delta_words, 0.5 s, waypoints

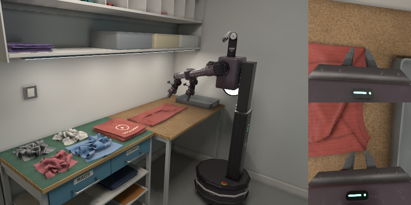R 367 625 2290, -21 97 15, 57 0 82, 29. L 178 627 2407, -41 87 28, 57 0 82, 30. Base. Camera 1517, 1 28 96, 100 -3 0

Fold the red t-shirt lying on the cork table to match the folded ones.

R down 4 tipaway 0 L right 1 down 3 near 1 tipaway 0 open 1 B500500500
